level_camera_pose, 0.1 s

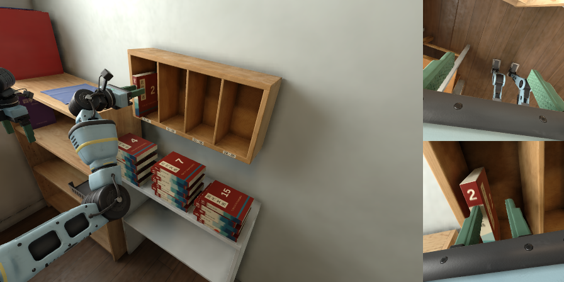R -256 268 763, 49 0 87, 87 1 -49, 36. L -680 463 670, 0 100 0, 93 0 -36, 110. Base. Camera 685, 6 52 85, 99 -12 0
R436567441549500587587501451036 L330616417500600500593500464110 B500500500

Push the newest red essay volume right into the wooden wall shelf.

R439567445
